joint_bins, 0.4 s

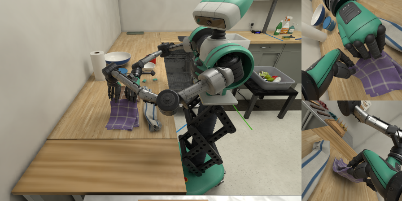R joints 68 35 -80 98 102 -35 -47, 457 81 1021, 17 38 -91, 0 92 38, 1, tips 15 37 125, 23 52 126, 4 52 127, -12 48 122, -28 49 109. L joints 64 22 -51 72 71 -87 -54, 555 84 1023, 11 24 -97, -1 97 24, 0, tips 14 -37 125, 18 -52 126, 4 -51 125, -12 -47 122, -28 -49 109. Torso joints 353. Base. Camera 337 856 1557, 2 -82 -57, -100 -2 -1

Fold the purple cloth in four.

110 138 136 127 141 129 100 0 128 128 128 128 128 128 128 128 128 128 128 128 128 128 128 123 119 122 123 120 139 129 0 128 128 128 128 128 128 128 128 128 128 128 128 128 128 128 128 128 128 128
